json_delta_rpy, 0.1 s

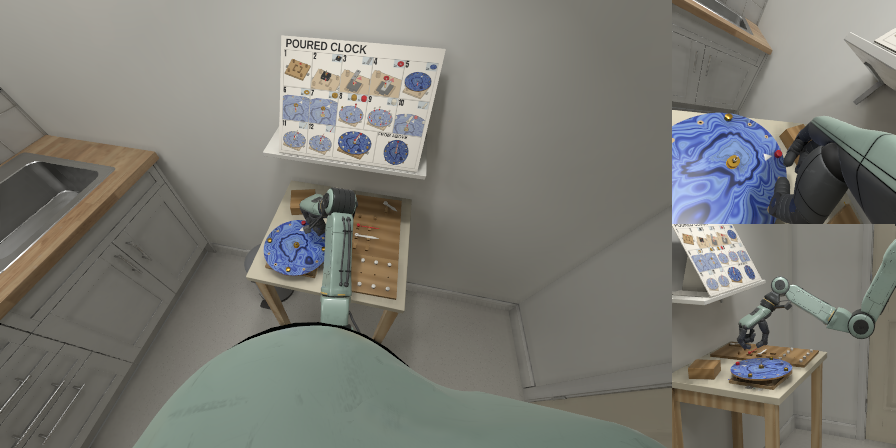R 642 -108 96, 1 1 -100, 95 30 2, 9, tips 22 36 129, 24 76 130, 8 53 90, -13 48 80. Base. Head -17 53. Camera 102 -22 822, 58 -18 -80, -30 -96 0

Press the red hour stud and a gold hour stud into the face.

{"arm": {"grip": 0.11, "thumb": {"thumb_x": 0.0, "thumb_y": -2.3, "thumb_z": 0.0}, "index": {"index_x": -0.9, "index_y": 3.8, "index_z": -0.1}}}
